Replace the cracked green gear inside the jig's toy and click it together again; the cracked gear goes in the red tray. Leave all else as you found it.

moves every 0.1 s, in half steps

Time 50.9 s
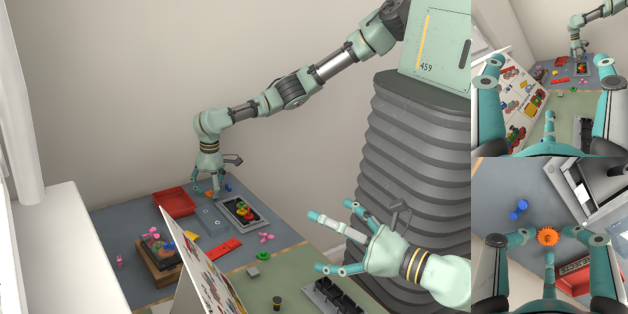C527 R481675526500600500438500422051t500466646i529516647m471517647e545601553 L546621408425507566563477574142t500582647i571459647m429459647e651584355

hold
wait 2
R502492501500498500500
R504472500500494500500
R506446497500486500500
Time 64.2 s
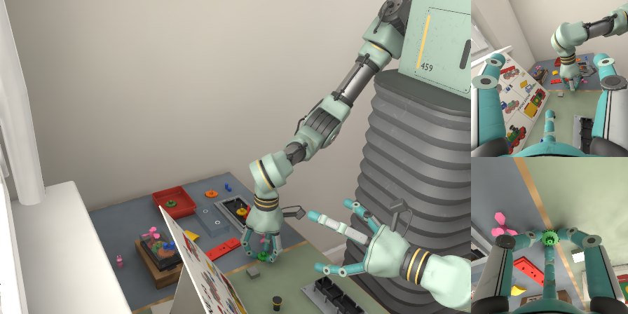C527 R519676453500600500463499407030t500478646i521512647m480511647e561613511 L546621408425507566563477574142t500582647i571459647m429459647e651584355

Rt500504498i493496497m507496497
R502500504
R502498504t500503499i494497498m506497498
Rt500503499i493497497m507497497
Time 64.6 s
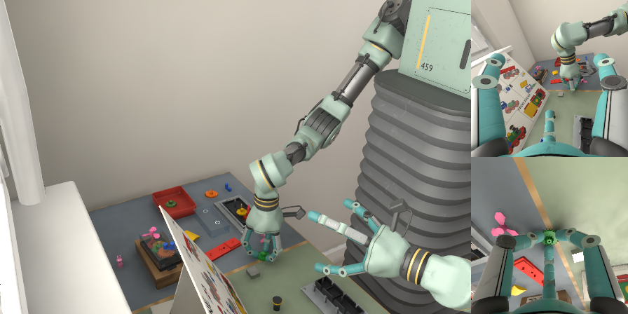C527 R519676453500600500463499407023t500482645i518509645m483509645e561613511 L546621408425507566563477574142t500582647i571459647m429459647e651584355

R501492505i492496497m508496497
R501478505t500505498i491496496m509496496
R500460507500498500500i490495496m510495496
R496430519500494500500t500507497i489495495m511495495
R491412539500488500500t500508497i488494494m512494494e483496529
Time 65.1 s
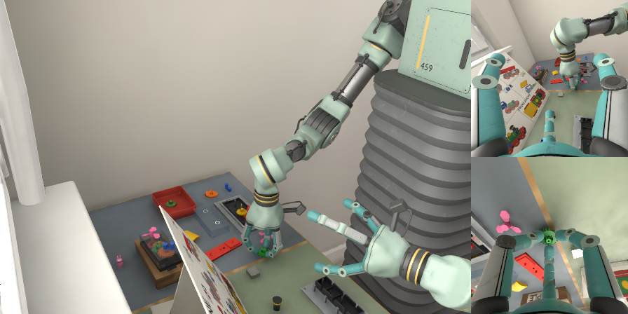C527 R519672454500600500464500407022t500481645i517509645m483509646e561613512 L546621408425507566563477574142t500582647i571459647m429459647e651584355

R481420572500482500500t500509496i487493493m513493493
R472440604500478500500i486493493m514493493
R466464626500476500500t500510496
R462476637500476500500
